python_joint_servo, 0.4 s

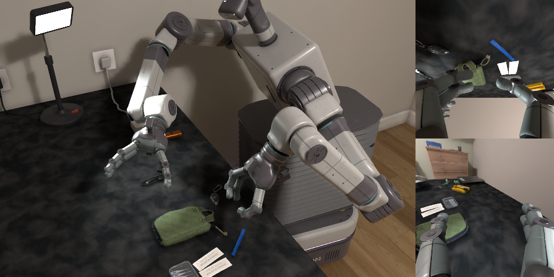R joints 140 -13 -121 63 -36 -6 -118, 717 391 120, 45 86 -25, 89 -42 18, 126, tips 0 -75 146, 12 74 147, -12 74 147. L joints 6 56 66 121 -103 102 88, 513 527 83, 55 -1 -84, 2 100 0, 36, tips 0 27 129, 12 -26 131, -12 -26 131. Torso joints 18. Camera 787 1168 765, -25 -78 -57, -95 31 0
right.servo_j([2.438, -0.232, -2.120, 1.099, -0.635, -0.110, -2.051])
right.gripper.move(0.126)
right.move_thumb(0.000, -0.075, 0.146)
right.move_index(0.012, 0.074, 0.147)
right.move_middle(-0.012, 0.074, 0.147)
left.servo_j([0.097, 0.985, 1.152, 2.106, -1.793, 1.789, 1.543])
left.gripper.move(0.036)
left.move_thumb(0.000, 0.027, 0.129)
left.move_index(0.012, -0.026, 0.131)
left.move_middle(-0.012, -0.026, 0.131)
torso.move(0.018)

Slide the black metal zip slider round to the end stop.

right.servo_j([2.452, -0.224, -2.121, 1.115, -0.631, -0.112, -2.047])
left.servo_j([0.072, 0.997, 1.175, 2.106, -1.775, 1.784, 1.551])
left.move_thumb(0.000, 0.027, 0.130)
